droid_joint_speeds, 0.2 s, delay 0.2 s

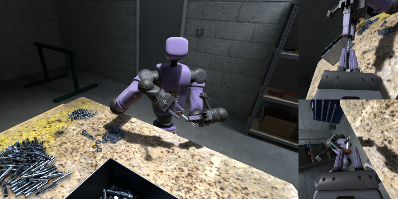R joints 63 47 -24 116 94 -80 -125, 390 -88 192, 35 74 -57, 19 -65 -73, 23. L joints 35 -10 2 104 78 -83 88, 402 -42 165, 18 -98 10, -70 -20 -68, 8. Torso joints 297. Camera 932 -353 560, -86 21 -47, 22 97 4

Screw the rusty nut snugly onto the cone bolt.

[0.02, -0.01, -0.01, -0.03, 0.01, -0.02, -0.15, 0.99, 0.00, 0.00, 0.00, 0.00, 0.00, 0.00, 0.00, 1.00, 0.000]
